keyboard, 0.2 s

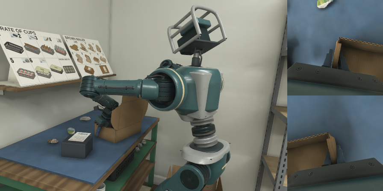R -98 479 1383, -28 94 20, 56 0 83, 9. L -241 481 1181, -37 92 15, 58 10 81, 18. Base. Camera 518, 1 19 98, 100 -6 0

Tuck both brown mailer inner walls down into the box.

R> x1
